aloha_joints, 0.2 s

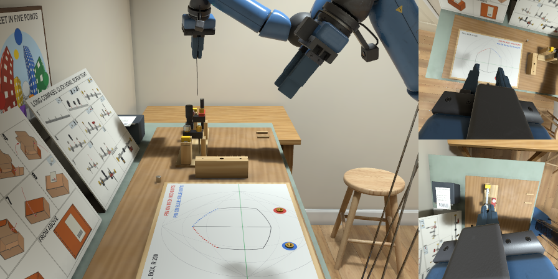R joints 8 40 80 -20 -111 59, 650 -364 297, 9 -33 -94, -97 -25 0, 5. L joints 10 -1 145 6 -108 -6, 458 257 320, 59 0 -81, 0 -100 0, 40. Torso joints 826. Base. Camera 574 1010 475, 3 -95 -32, -100 -3 -1
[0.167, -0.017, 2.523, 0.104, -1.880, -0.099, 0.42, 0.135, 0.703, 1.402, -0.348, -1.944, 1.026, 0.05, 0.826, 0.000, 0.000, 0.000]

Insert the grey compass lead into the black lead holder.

[0.165, -0.017, 2.525, 0.102, -1.880, -0.098, 0.42, 0.161, 0.678, 1.447, -0.308, -1.964, 1.014, 0.00, 0.826, 0.000, 0.000, 0.000]
